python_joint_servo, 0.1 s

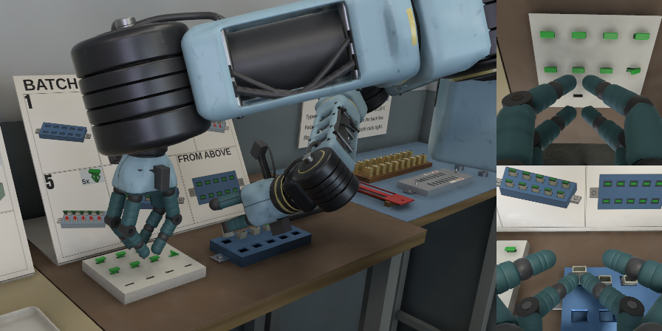R joints 65 3 -113 102 12 -109 -146, 429 1 66, 81 -25 -52, -29 -96 1, 37, tips 19 -26 111, 19 27 111, -19 8 128, -19 -8 128. L joints 69 42 -85 97 -107 84 -50, 471 167 62, -1 0 -100, -28 -96 0, 5, tips 19 11 131, 19 -10 131, -19 -10 131, -19 10 131. Torso joints 739. Base. Camera 2 727 394, 46 -84 -27, -86 -50 8
right.servo_j([1.132, 0.058, -1.970, 1.783, 0.202, -1.908, -2.556])
right.gripper.move(0.037)
right.move_thumb(0.019, -0.026, 0.111)
right.move_index(0.019, 0.027, 0.111)
right.move_middle(-0.019, 0.008, 0.128)
right.move_ring(-0.019, -0.008, 0.128)
left.servo_j([1.200, 0.732, -1.480, 1.700, -1.862, 1.458, -0.881])
left.gripper.move(0.005)
left.move_thumb(0.019, 0.011, 0.131)
left.move_index(0.019, -0.010, 0.131)
left.move_middle(-0.019, -0.010, 0.131)
left.move_ring(-0.019, 0.010, 0.131)
torso.move(0.739)
base.move(0.000, 0.000, 0.000)

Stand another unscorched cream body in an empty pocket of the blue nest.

right.servo_j([1.123, 0.061, -1.961, 1.772, 0.214, -1.896, -2.557])
right.gripper.move(0.036)
right.move_index(0.019, 0.026, 0.110)
right.move_middle(-0.019, 0.003, 0.126)
right.move_ring(-0.019, -0.003, 0.126)
left.servo_j([1.179, 0.738, -1.488, 1.694, -1.881, 1.423, -0.888])
left.move_index(0.019, -0.011, 0.131)
left.move_middle(-0.019, -0.011, 0.131)
